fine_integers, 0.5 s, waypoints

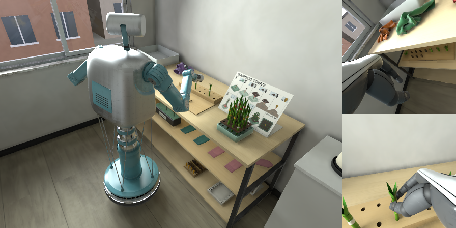R 644 -152 118, 50 50 -71, 71 -70 1, 0, tips 16 35 124, 16 56 125, 6 44 65. L 325 500 58, 0 0 -100, -82 -57 0, 12, tips 15 -27 124, 15 -67 125, 6 -43 74. Base. Camera -726 -954 879, 65 50 -57, 62 -78 2
64430,-15178,11796,-24547,-10309,-10198,40,1556,3484,12404,1623,5644,12505,615,4405,6525,32490,49986,5835,27850,-14524,72,1246,1538,-2749,12413,1518,-6676,12547,619,-4313,7361,0,0,0

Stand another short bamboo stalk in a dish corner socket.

64857,-15021,20748,-23300,-12164,-9642,0,1650,4391,12065,1803,4717,12237,612,4404,6319,32487,49990,5833,27854,-14527,68,1267,1552,-2766,12414,1512,-6559,12545,608,-4326,7386,-3,-12,-2
